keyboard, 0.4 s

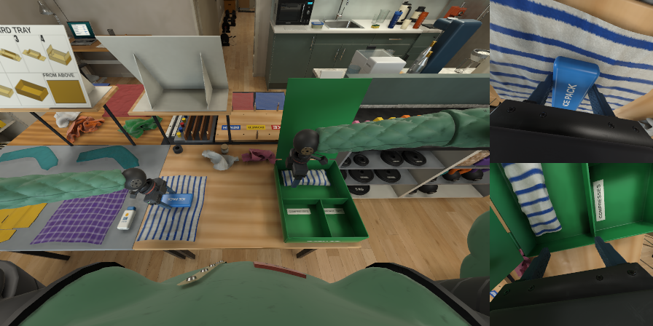R 208 601 393, 0 100 1, 0 1 -100, 85. L -360 741 344, 38 93 0, 0 0 100, 66. Base. Head 0 52. Camera 764, 0 79 61, 100 0 0

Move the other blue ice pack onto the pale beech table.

L> f1 z20
